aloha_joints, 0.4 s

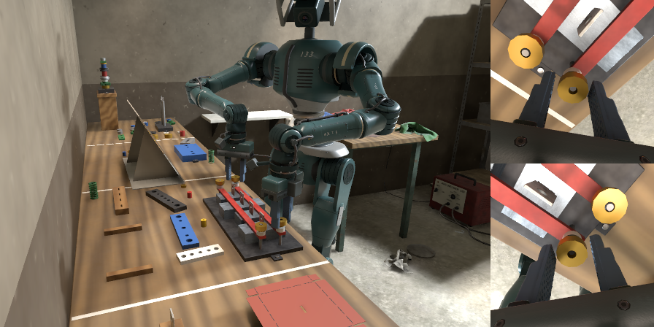R joints 73 11 -93 88 -106 83 53, 423 21 933, 0 0 -100, 43 -90 0, 37. L joints 64 42 -68 65 71 -85 -65, 558 330 932, 0 -1 -100, -100 -7 0, 36. Torso joints 497. Base. Camera 1218 864 1344, -67 -68 -30, -71 70 1
[1.115, 0.726, -1.189, 1.143, 1.247, -1.488, -1.136, 0.33, 1.278, 0.185, -1.624, 1.533, -1.858, 1.456, 0.924, 0.34, 0.497, 0.000, 0.000, 0.000]

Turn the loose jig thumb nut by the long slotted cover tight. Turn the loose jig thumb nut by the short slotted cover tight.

[1.087, 0.713, -1.134, 1.142, 1.205, -1.514, -0.353, 0.33, 1.332, 0.181, -1.692, 1.533, -1.804, 1.401, 0.017, 0.34, 0.497, 0.000, 0.000, 0.000]
